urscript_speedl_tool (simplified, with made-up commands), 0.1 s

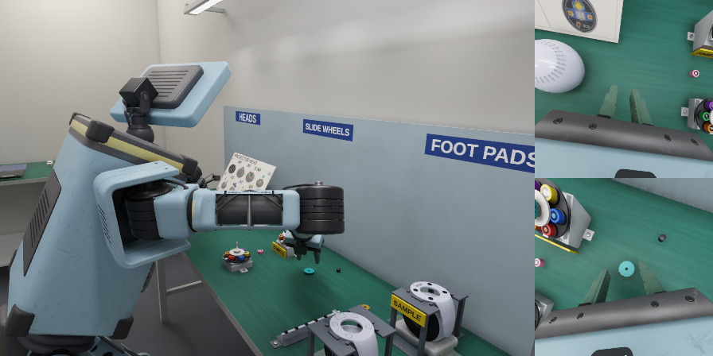R 138 520 1018, 21 87 45, 91 -1 -41, 51. L -195 485 1296, 45 87 21, 43 0 -90, 23. Base. Camera 578, 0 24 97, 100 -1 0

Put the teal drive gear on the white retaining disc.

right: speedl(in_tool([-0.007, 0.006, 0.004, 0.00, 0.00, 0.00]), a=5)
right: rq_move(137)
left: speedl(in_tool([0.000, 0.000, 0.000, 0.00, 0.00, 0.00]), a=5)
left: rq_move(202)
set_base([0.000, 0.000, 0.00])
